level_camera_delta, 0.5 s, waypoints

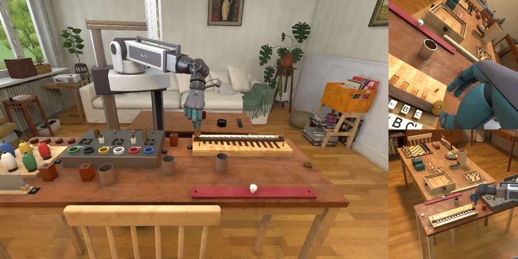R 20 316 708, -1 100 0, -16 -1 -99, 36, tips 15 22 122, 24 73 123, 7 73 123, -9 31 78, -18 33 70. Base. Camera 426, 1 44 90, 100 -2 0

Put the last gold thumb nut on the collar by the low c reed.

R500500500500500500499t500500500i500500500m500501500r500500499l500500500 B539569500
